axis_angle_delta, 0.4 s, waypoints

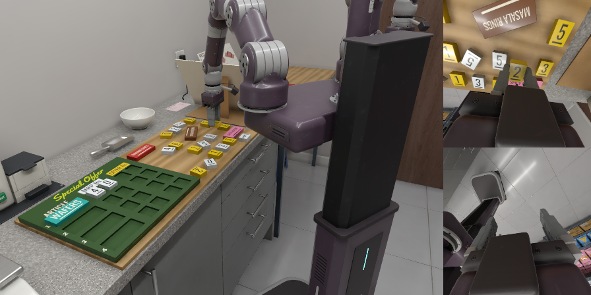R 96 -433 1222, 0 0 -100, -1 -100 0, 94. L 489 85 986, 0 -1 -100, 51 -86 1, 33. Base. Camera -610 729 1493, 76 -47 -44, -53 -85 -2

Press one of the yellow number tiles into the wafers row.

right position: 0.0 0.1 0.1; rotation: -0.90 -0.40 0.13 0.1
left position: -4.8 15.4 1.6; rotation: 0.44 0.90 0.02 0.4; gripper: 0.1
base: 0.0 0.0 0.0
